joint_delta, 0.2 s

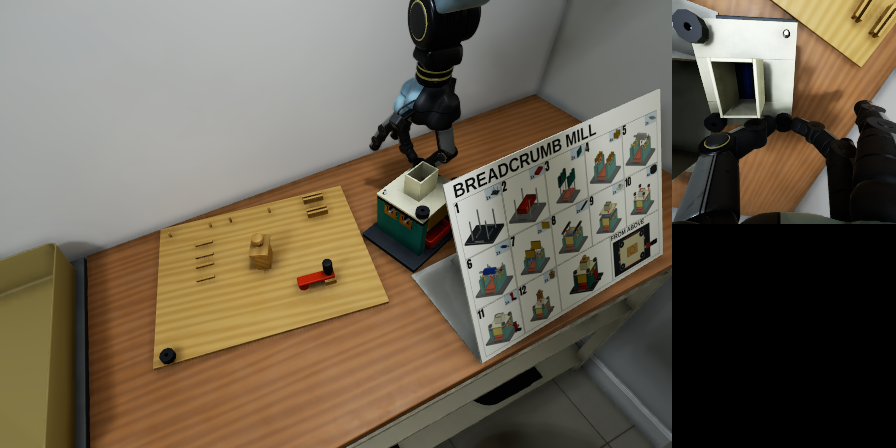R joints 10 41 2 105 0 31 -23, 719 -92 144, 5 1 -100, 97 26 5, 17, tips 0 -22 175, 30 100 175, 0 18 177, -30 95 176. Torso joints 628. Base. Camera 220 311 653, 62 -25 -74, -45 -89 -8

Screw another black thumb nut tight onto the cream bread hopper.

R493499492500509500524485t500528487i500500500m500459476r500500500 B500500500
